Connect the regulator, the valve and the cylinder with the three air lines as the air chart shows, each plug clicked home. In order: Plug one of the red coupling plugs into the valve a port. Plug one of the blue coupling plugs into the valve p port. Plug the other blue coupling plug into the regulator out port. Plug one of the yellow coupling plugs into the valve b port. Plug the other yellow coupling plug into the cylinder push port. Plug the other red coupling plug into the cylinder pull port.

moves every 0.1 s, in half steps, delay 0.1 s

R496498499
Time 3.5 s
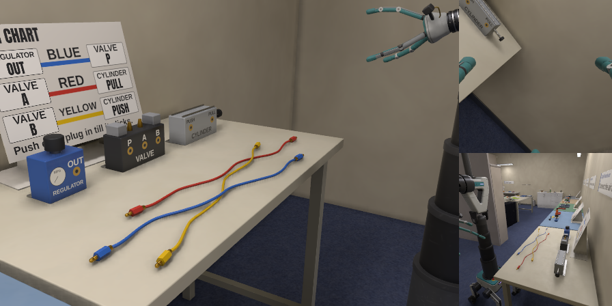C518 R610526590421532552539461583175t500404700i583548700m417548700e721522484

R494500498t500506500i495497500m505497500
R493500495t500512500i490494500m510494500
R491500495t500512500i490494500m510494500
Rt500511500i491495500m509495500
Rt500511500i490495500m510495500
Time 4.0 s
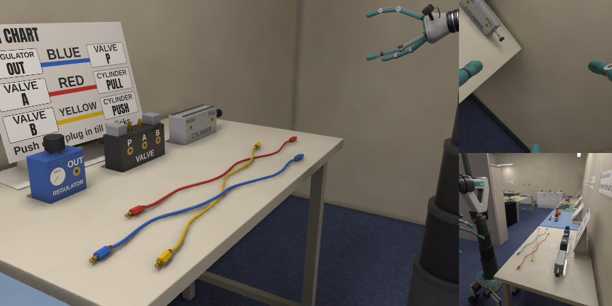C518 R609526590421532552539461583156t500416700i573542700m427542700e720522484

Rt500511500i491495500m509495500
Rt500511500i491495500m509495500
Rt500511500i491494500m509494500
Rt500511500i491494500m509494500
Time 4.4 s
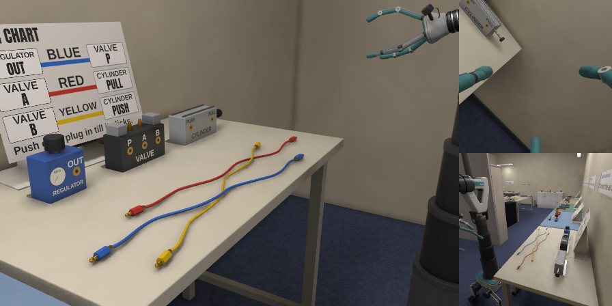C518 R609526590421532552539461583129t500430700i562536700m438536700e720522484

Rt500511500i490494500m510494500
R496498499t500511500i490495500m510495500
R494498498t500511500i490495500m510495500
Rt500512500i490494500m510494500
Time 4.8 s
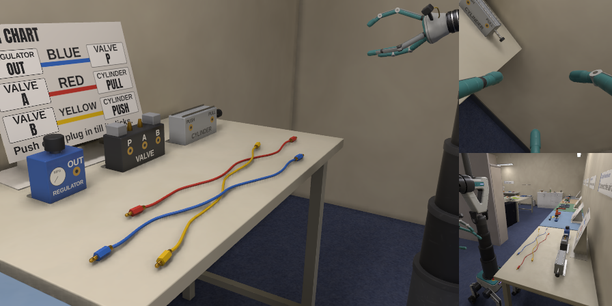C518 R609526590421532552539461583100t500445700i549528700m451528700e720522484

Rt500512500i490494500m510494500
Rt500512500i490494500m510494500
Rt500512500i489494500m511494500
Rt500512500i489494500m511494500
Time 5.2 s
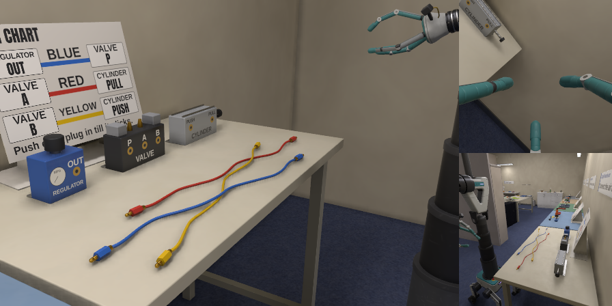C518 R609526590421532552539461583070t500461700i537521700m463521700e720523484

Rt500513500i489494500m511494500
Rt500511500i489494500m511494500 B499503500
Rt500506500i495497500m505497500 B498511498
Rt500503500i495497500m505497500 B495523496
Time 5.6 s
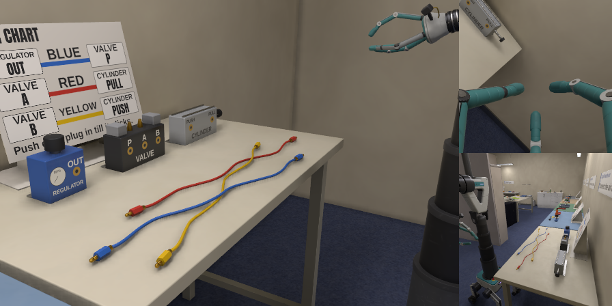C518 R609526590421532552539461584037t500477700i523513700m477513700e720523483

Rt500504499i495497499m505497499 B492536495
Rt500509497i489494496m511494496 B489548494
Rt500499500i499499500m501499500 B488557492
Rt500496501 B487563490
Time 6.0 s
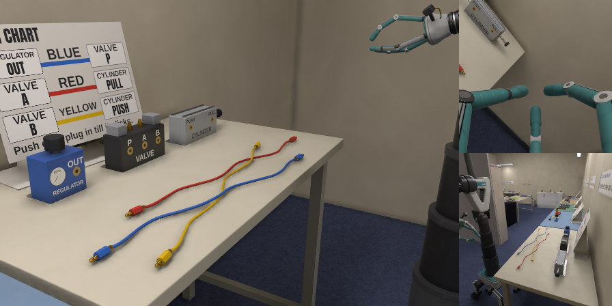C518 R605526578422532553540461583020t500484698i515509698m485509698e714523469

B486565490
B485566490
B486564490
B487560491
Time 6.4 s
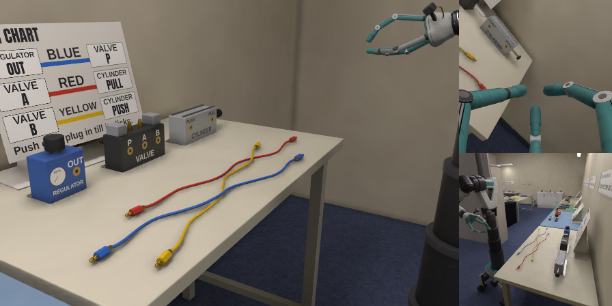C518 R595525553423532555542461582026t500480699i517510700m483510700e702523442

B488554492
B490545493
B492534495
B495522497
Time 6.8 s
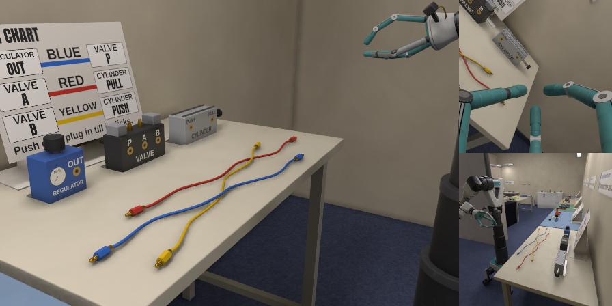C518 R588526532425532557544461581026t500480699i517510700m483510700e692523420

hold
hold
hold
hold
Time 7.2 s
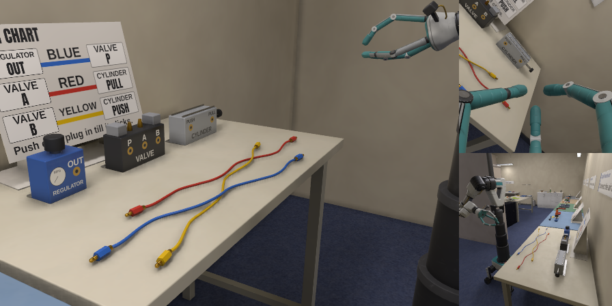C518 R586525527425532558545461580026t500480699i517510700m483510700e690522415

hold
hold
hold
R493496495
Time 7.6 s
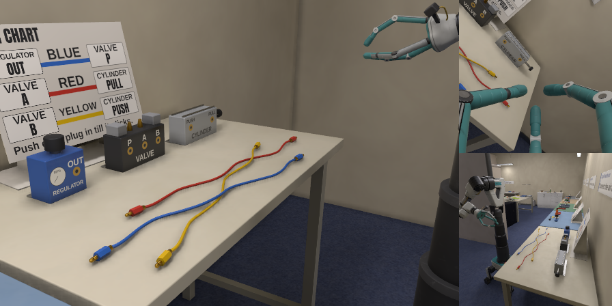C518 R586526529425532557545461581026t500480699i517510700m483510700e690523415

hold
hold
hold
R498502499
R496510499e514502509
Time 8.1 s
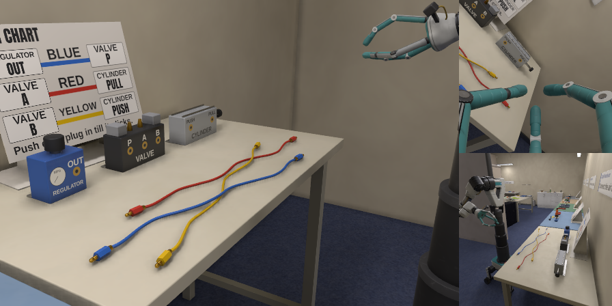C518 R586526528425532557545461581026t500480699i517510700m483510700e690523415

R496524499e523508513
R496540499e528520517
R498552499e527528514
R498566499e525532514
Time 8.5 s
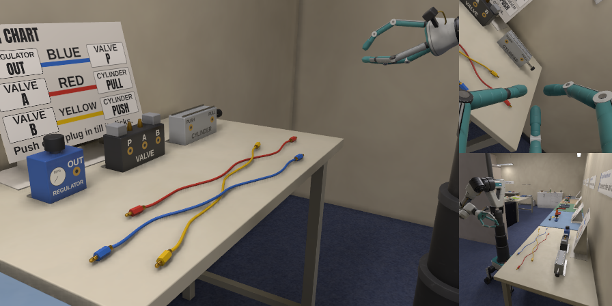C518 R586529528425532557545461581026t500480699i517510700m483510700e692524416

R498564499e523536513
R497562501e519538512
R496552500e515540512
R496552499e513538511
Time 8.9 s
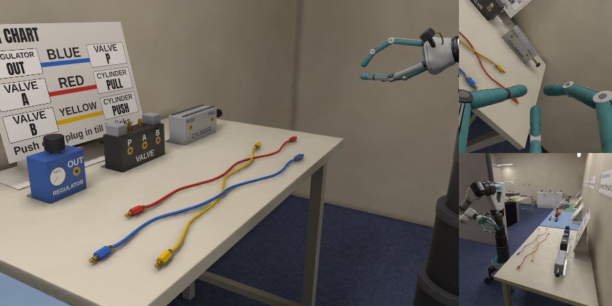C518 R586540528425532557545461581026t500480699i517510700m483510700e696530418

R496552499e514538509
R498554499e514538509
R498556499e513538511
R497558501e513538511
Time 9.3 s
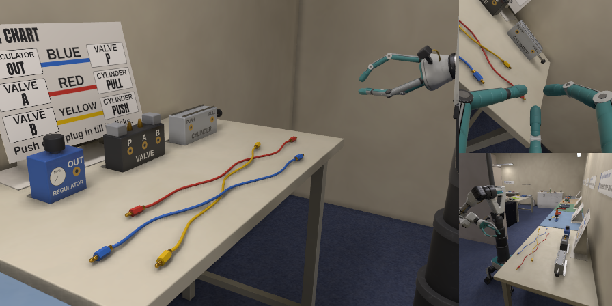C518 R586549528425532557545461581026t500480699i517510700m483510700e697536419

R496556499e513536511
R496556499e511536511
R496556499e513532511
R498552499e513530511
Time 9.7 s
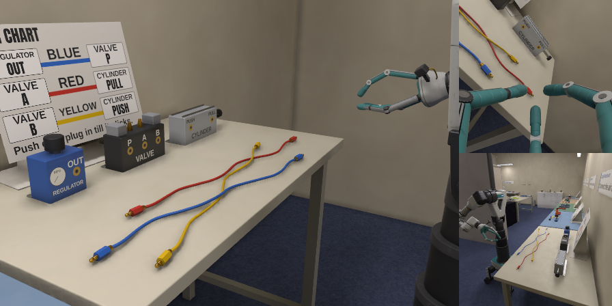C518 R586559528425533557545461581026t500480699i517510700m483510700e699543420

R498542499e513528511
R498526499e513516511
Re511504511
hold
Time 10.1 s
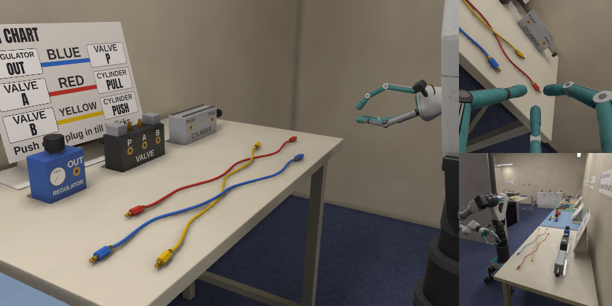C518 R586567528425533557545461581026t500480699i517510700m483510700e701548421

R496500499
hold
hold
hold
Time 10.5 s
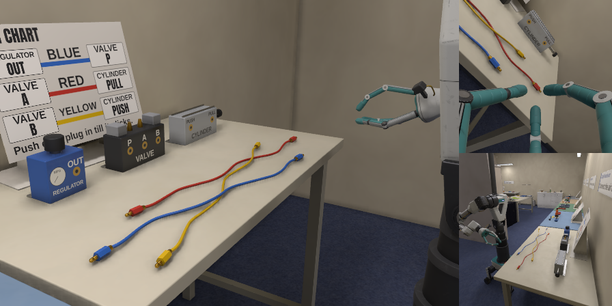C518 R586567528425532557545461581026t500480699i517510700m483510700e701548421

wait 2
R494498500499500502500
R487498499497500503500
R479498498493498506500
R472498496493498508500e498516523
R465498495489498511500e497518529
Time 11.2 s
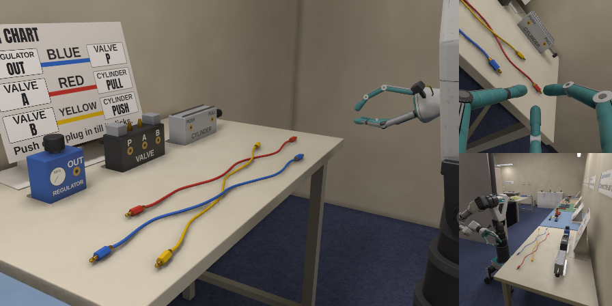C518 R585567528424532557545463581026t500480699i517510700m483510700e701549422

R457496494488496515500e495524535
R449494493483496517500e491532541
R443494493482494519500e487538546
R435492490479494520500e484540552
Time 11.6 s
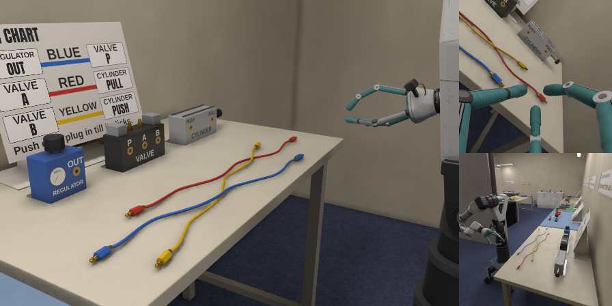C518 R578567527421530553546472584026t500480699i517510700m483510700e699553427

R429490490477492521500e480544559
R423488488475492520500e477546566
R420484486472492522500e473548571
R416484485471490521500e470548578
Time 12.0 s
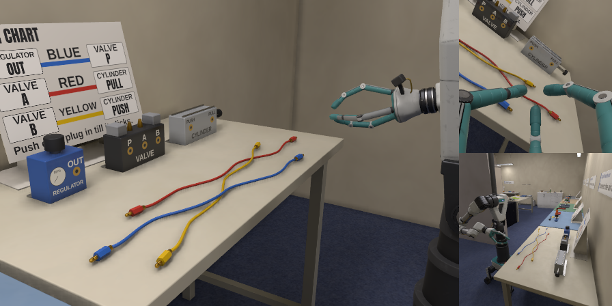C518 R567565525416526547545489588026t500480699i517510700m483510700e696561435

R412480483468490522500e465546585
R408478482467488519500e462544593
R407476479465488519500e456540597
R407472479464488516500e454536602
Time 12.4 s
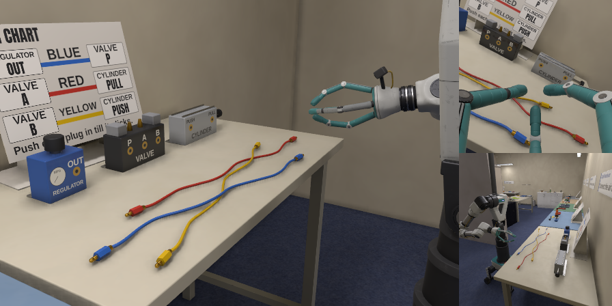C518 R552562522410523538541510591026t500480699i517510700m483510700e689570448

R408472478464490516500e451530605
R408468478463490514500e447524610
R409468476462490511500e442520613
R409466474460490510500e437512613
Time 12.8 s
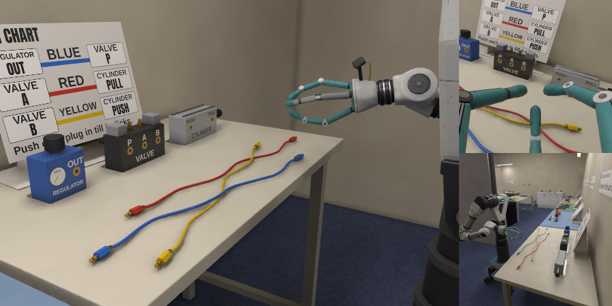C518 R537558518406521528533533588026t500480699i517510700m483510700e680576464

R411464470460490508500e434508612
R412462462459490508500e431502608
R412460451457488507500e426498604
R412458438455486506500e422494598
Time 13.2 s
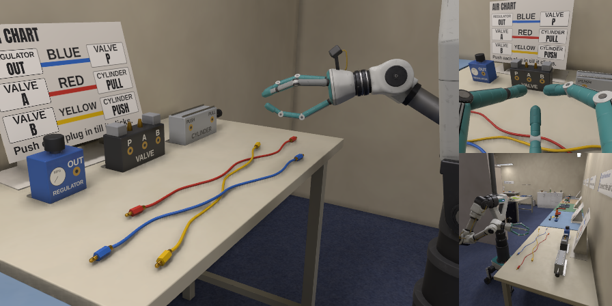C518 R521552513404520517526554580026t500480699i517510700m483510700e668579482

R414456424455484504500e417490594
R419456411456482502500e414484591
R422458402457480501500e411478588
R428462397456480496500e409472585
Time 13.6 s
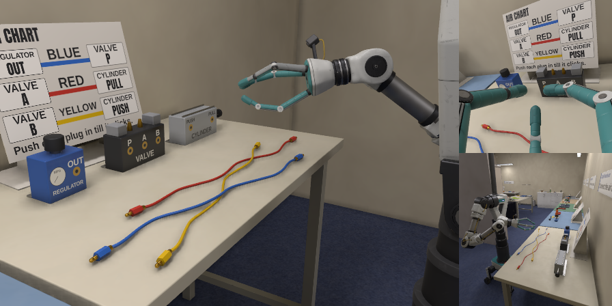C518 R507546501402520504518574565026t500480699i517510700m483510700e653579498

R436466394458480492500e408464583
R444470395462482488500e408454583
R451478398465484485500e412446580
R457486404469486481500e414438578
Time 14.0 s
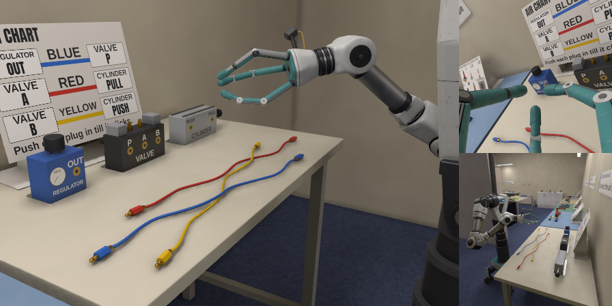C518 R495540483403522488515587547026t500480699i517510700m483510700e636574511

R466494410472488478500e418430574
R473500419473492475500e423424571
R478508429476496474500e427418566
R482514440480500473500e431412563
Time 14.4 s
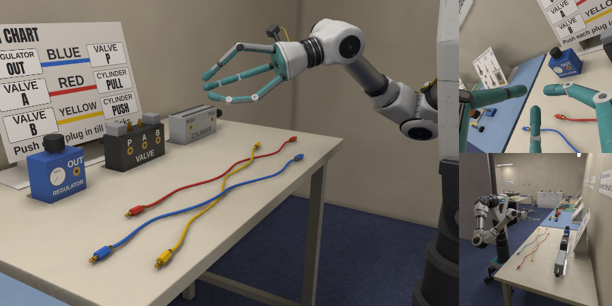C518 R489540466408532477524592531026t500480699i517510700m483510700e618561525

R486520452483504472500e437408559
R492524465485508471500e442404555
R496528477488512470500e449400549
R497530490492516471500e455400545
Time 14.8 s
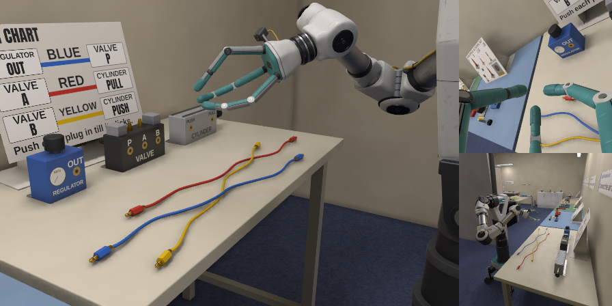C518 R487543459413542475537590522026t500480699i517510700m483510700e609550532

R497530501493518474500e462398539
R499530513494522476500e467398535
R501530524496526477500e471400530
R503528536497528480500e479398526
